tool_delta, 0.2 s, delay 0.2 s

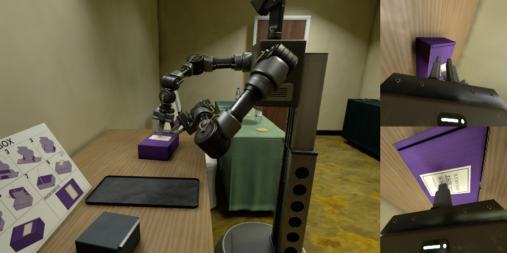R -165 379 1249, -21 97 -13, 96 18 -22, 0. L -85 335 1106, -77 62 15, -60 -79 12, 14. Base. Camera 1299, 0 26 97, 100 -1 0

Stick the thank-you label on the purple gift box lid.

R500516495500500500500 L501502500 B500500500
